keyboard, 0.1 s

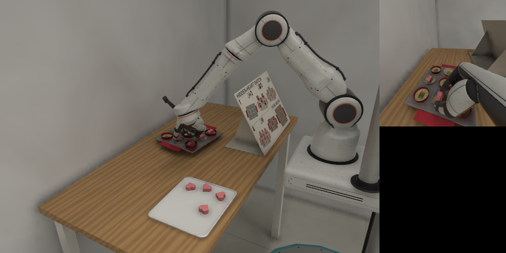R -71 625 1276, -44 82 37, 63 0 77, 17, tips 21 37 177, 22 90 178, 10 62 97, -14 58 87, -31 57 78. Base. Camera 1558, -2 42 91, 100 4 0

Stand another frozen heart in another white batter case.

> f1 x15
